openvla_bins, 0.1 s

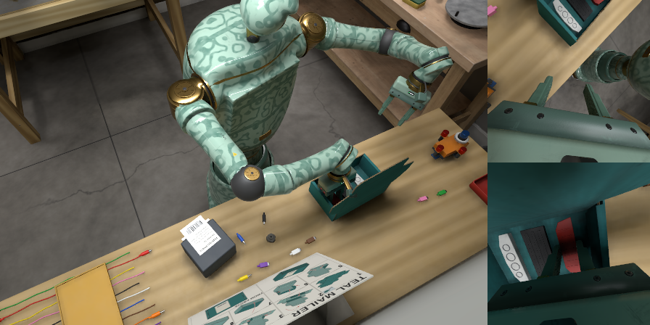R 296 114 1115, 10 65 75, -87 43 -25, 29. L 484 -151 1114, -29 65 70, -84 -53 14, 60. Base. Camera 1027, -2 -54 -84

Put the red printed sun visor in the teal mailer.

128 128 128 128 128 128 44 128 128 128 128 128 128 139 128 128 128
